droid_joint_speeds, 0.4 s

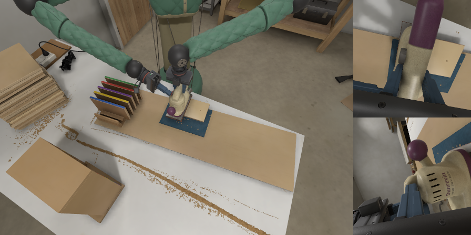R joints 96 50 -125 117 -54 -23 48, 771 -91 972, 61 76 -22, -14 -17 -98, 0. L joints 94 24 -104 100 -89 77 -130, 745 -37 960, 1 0 -100, 43 90 1, 34. Torso joints 708. Base. Camera 1306 -75 1669, -49 1 -87, 8 100 -3

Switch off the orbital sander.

[0.02, -0.02, -0.03, 0.06, 0.09, -0.06, -0.09, 1.00, 0.00, 0.00, 0.00, 0.00, 0.00, 0.00, 0.00, 0.78, -0.001, 0.000, 0.000, 0.000]
